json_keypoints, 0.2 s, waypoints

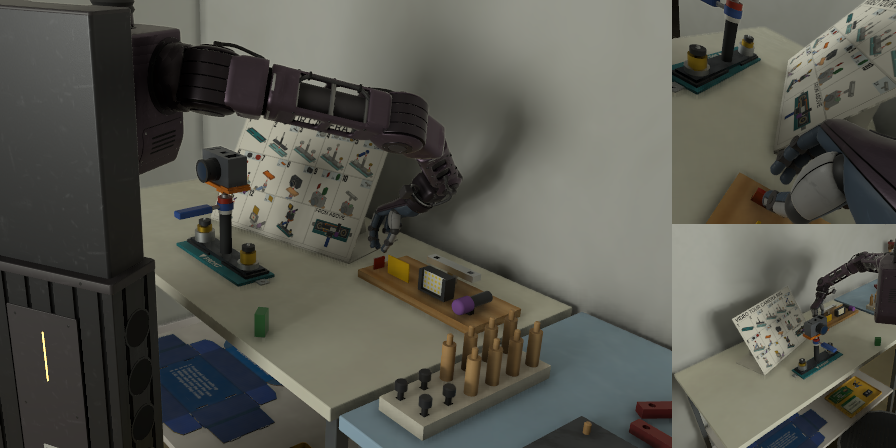R 444 -335 68, -26 15 -95, 52 85 -1, 14, tips 13 26 104, 20 53 105, 5 53 105, -8 34 56, -18 33 50. Base. Camera -939 -761 636, 88 33 -34, 37 -93 3
{"arm": {"points": [475.0, -353.0, 182.7, 435.1, -349.4, 68.3, 452.9, -320.1, 68.1], "thumb": [12.9, 26.4, 104.3], "index": [19.6, 53.5, 105.2], "middle": [5.4, 53.0, 105.4], "ring": [-8.3, 33.6, 55.7], "little": [-18.0, 32.7, 50.2]}, "base": [0.0, 0.0, 0.000]}

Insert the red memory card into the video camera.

{"arm": {"points": [474.8, -354.9, 171.2, 436.0, -348.7, 56.5, 456.0, -320.6, 56.4], "thumb": [13.0, 26.1, 104.4], "index": [19.6, 53.4, 105.3], "middle": [5.4, 52.5, 104.8], "ring": [-8.3, 33.6, 55.8], "little": [-17.6, 32.7, 50.7]}}
